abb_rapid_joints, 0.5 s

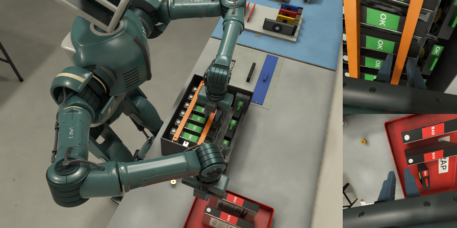R joints 123 55 -121 99 -72 85 129, 463 -303 190, 0 0 -100, 100 -1 0, 18. L joints 100 18 -99 104 -82 82 -6, 394 12 123, 0 0 -100, 100 -1 0, 28. Torso joints 367. Base. Camera 514 -628 1017, -23 54 -81, 92 39 -1
T_ROB_R: MoveAbsJ [123.4,54.7,-121.1,98.7,-71.9,84.8,128.7], vmax, fine, tool0;
T_ROB_R: g_MoveTo 18.2;
T_ROB_L: MoveAbsJ [100.1,17.9,-99.4,104.2,-82.3,81.7,-5.6], vmax, fine, tool0;
T_ROB_L: g_MoveTo 28.1;
Set_torso [367.0];
Set_base [0.0,0.0,0.0];

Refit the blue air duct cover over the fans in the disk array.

T_ROB_R: MoveAbsJ [123.4,54.7,-121.1,98.8,-71.9,84.8,128.7], vmax, fine, tool0;
T_ROB_L: MoveAbsJ [101.6,19.5,-98.1,104.3,-80.4,83.4,-7.0], vmax, fine, tool0;
T_ROB_L: g_MoveTo 33.9;
Set_base [0.1,0.0,0.0];
